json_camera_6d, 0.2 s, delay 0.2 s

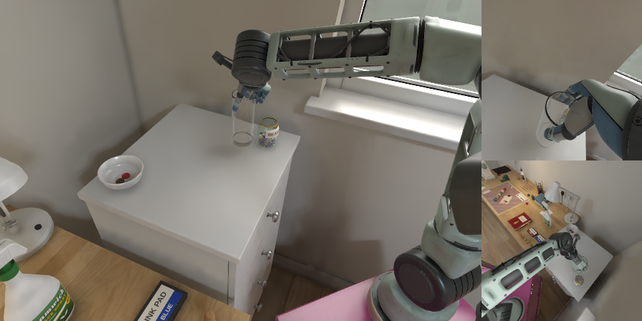R 5 -155 820, -33 58 74, 50 -56 66, 57, tips 13 5 105, 18 74 106, 3 75 105, -11 70 102, -23 71 92. Camera 1465, 4 -75 -66
{"arm": {"position": [0.005, -0.155, 0.820], "rotation": [-0.800, -0.591, 0.107, 0.500, -0.557, 0.663], "gripper": 0.057, "thumb": [0.013, 0.005, 0.105], "index": [0.018, 0.074, 0.106], "middle": [0.003, 0.075, 0.105], "ring": [-0.011, 0.070, 0.102], "little": [-0.023, 0.071, 0.092]}}

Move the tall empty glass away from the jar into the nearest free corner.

{"arm": {"position": [-0.041, -0.182, 0.847], "rotation": [-0.794, -0.596, 0.116, 0.507, -0.546, 0.667], "gripper": 0.042, "thumb": [0.014, 0.027, 0.102], "index": [0.017, 0.062, 0.105], "middle": [0.003, 0.070, 0.104], "ring": [-0.010, 0.068, 0.102], "little": [-0.023, 0.071, 0.092]}}
